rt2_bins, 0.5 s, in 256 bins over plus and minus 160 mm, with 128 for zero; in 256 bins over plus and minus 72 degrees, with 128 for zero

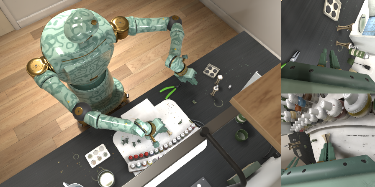R 723 135 779, 18 64 -75, 7 -77 -64, 2. L 609 429 824, 48 44 -76, 76 24 61, 11. Camera 980 -180 1950, -39 25 -89, 57 82 -1

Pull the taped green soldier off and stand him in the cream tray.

0 128 128 128 128 128 128 255 153 115 122 91 139 172 156
